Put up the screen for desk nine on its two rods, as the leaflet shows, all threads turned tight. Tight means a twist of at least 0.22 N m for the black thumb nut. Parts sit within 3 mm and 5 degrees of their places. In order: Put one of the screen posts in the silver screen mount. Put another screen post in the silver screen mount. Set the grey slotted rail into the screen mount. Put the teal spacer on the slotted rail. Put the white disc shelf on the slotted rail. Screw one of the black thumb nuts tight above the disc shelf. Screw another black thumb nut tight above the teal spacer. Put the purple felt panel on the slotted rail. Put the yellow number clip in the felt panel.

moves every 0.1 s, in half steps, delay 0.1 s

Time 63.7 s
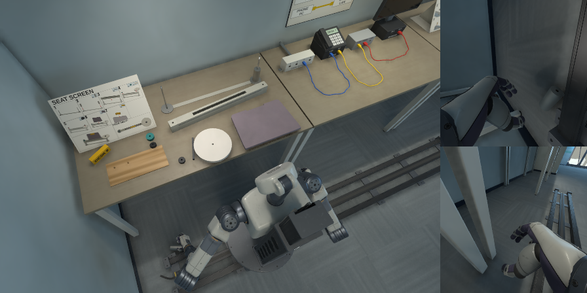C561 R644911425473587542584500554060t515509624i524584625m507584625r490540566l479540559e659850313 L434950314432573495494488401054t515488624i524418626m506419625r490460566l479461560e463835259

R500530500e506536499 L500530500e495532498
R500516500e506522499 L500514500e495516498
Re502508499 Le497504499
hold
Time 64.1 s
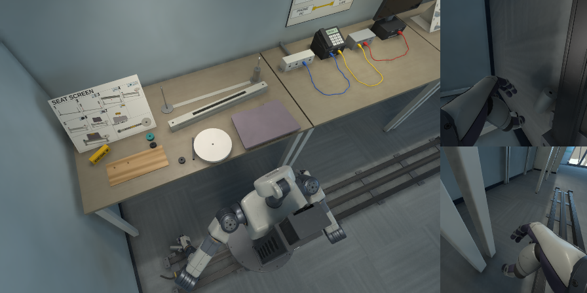C561 R644917425473587542584500554060t515509624i524584625m507584625r490540566l479540560e659857313 L434956314432573495494488401054t515488624i524418626m506419625r490460566l479461560e462841259

hold
L498508501
L496514500501500502500
L491524500501498502500
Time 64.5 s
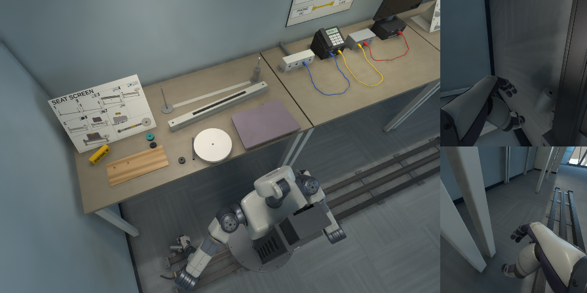C561 R644917425473587542584500554060t515509624i524584625m507584625r490540566l479540560e659857313 L434956314432573495494488401054t515488624i524418626m506419625r490460566l479461560e462842259

L487536500501498502500
L480546501502498504500
L479554499
L479554499504498503500
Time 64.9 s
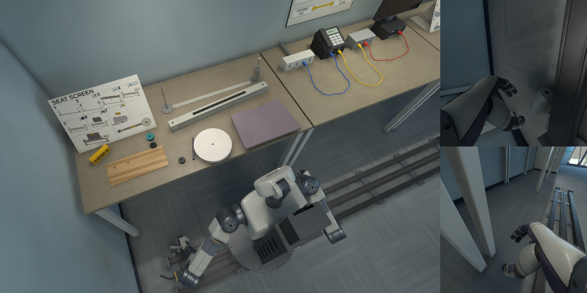C561 R644917425473587542584500554060t515509624i524584625m507584625r490540566l479540560e659857313 L431963314430571495496489401054t515488624i524418626m506419625r490460566l479461560e465849261

L479548499
L484538499
L489528501501500502500
L496514500
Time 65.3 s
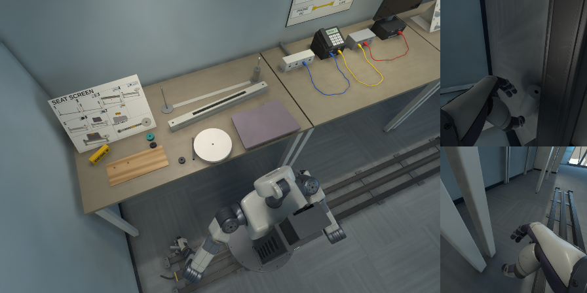C561 R644917425473587542584500554060t515509624i524584625m507584625r490540566l479540559e659857313 L427973313429571496497491400054t515488624i524418626m506419625r490460566l479461560e468858267

hold
L500500500
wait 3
L497504499
L496508500
